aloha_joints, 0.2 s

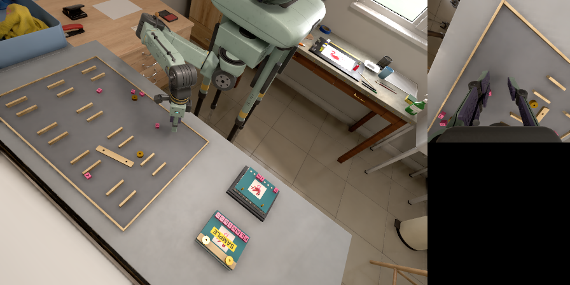R joints 72 101 -67 133 114 -99 -60, 543 -13 869, -1 1 -100, 82 58 0, 36. Torso joints 548. Base. Camera 990 278 1554, -58 -14 -80, -56 79 26
[1.250, 1.756, -1.175, 2.324, 1.988, -1.720, -1.040, 0.30, 0.548, 0.000, 0.000, 0.000]

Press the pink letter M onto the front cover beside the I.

[1.379, 1.754, -1.208, 2.281, 1.957, -1.716, -1.315, 0.34, 0.549, 0.000, 0.000, 0.000]
